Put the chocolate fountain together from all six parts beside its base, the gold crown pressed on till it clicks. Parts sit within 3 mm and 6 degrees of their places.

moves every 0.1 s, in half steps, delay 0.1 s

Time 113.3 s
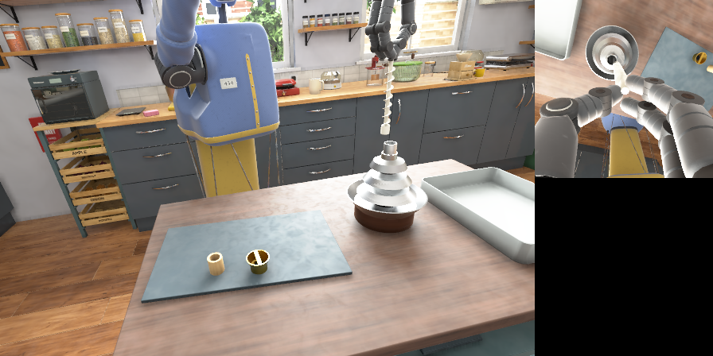C525 R573508433496600494411493455000t500487676i515511679m485507677e469412475

R513516510
R501510503
R499502502
R500498504498500499500
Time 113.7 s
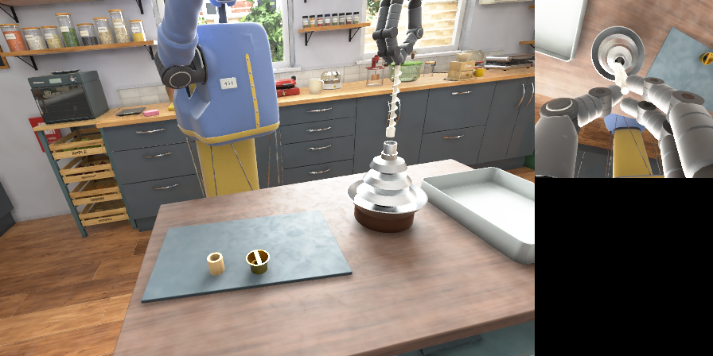C525 R575511433496600494411494455000t500487676i515511679m485507677e470414474

hold
hold
R500502500
R501506498497500501500
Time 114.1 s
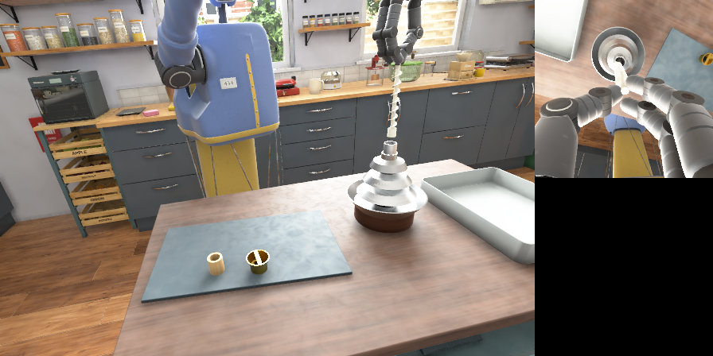C525 R575511433496600494411494455000t500487676i515511679m485507677e470414474

R501508498
R502506501497500503500
R501502503
hold
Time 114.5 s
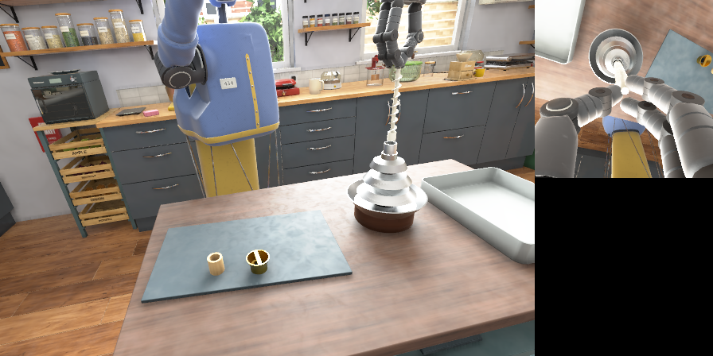C525 R575513432495600492411492455000t500487676i515511679m485507677e472414474

R500498504
hold
hold
R501502503
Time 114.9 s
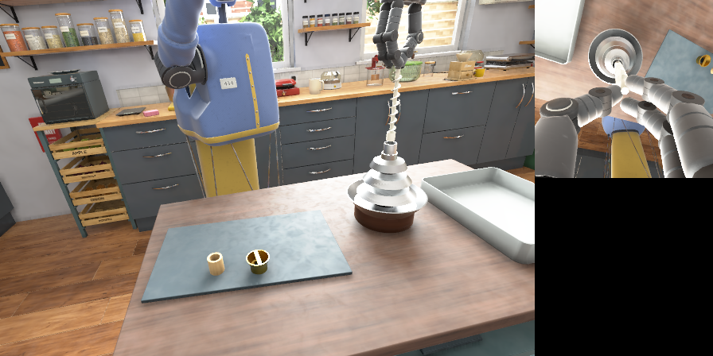C525 R575513433495600492411492455000t500487676i515511679m485507677e472414474

R501504503
R500506504
R500504504
R501504503t500503499i500494497
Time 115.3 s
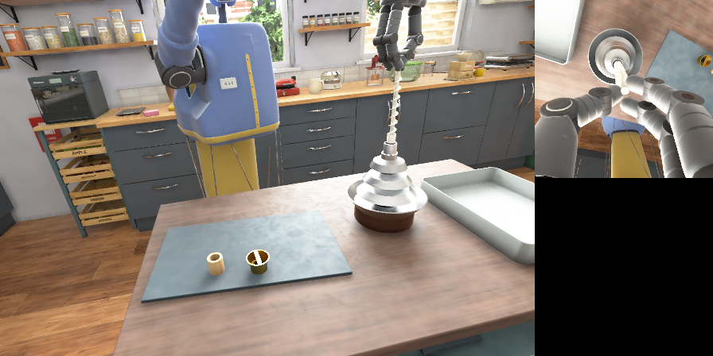C525 R575515433495600492411492455000t500487676i515511679m485507677e472415474

R501506503
R501508503
R501498503
hold
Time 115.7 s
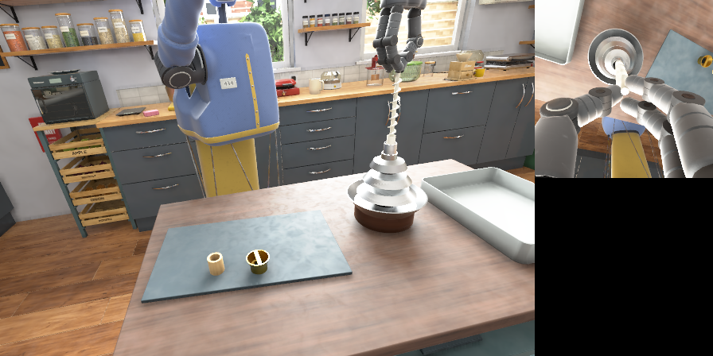C525 R575515433495600492411492455000t500487676i515511678m485507677e472415473

hold
R500498504
hold
hold
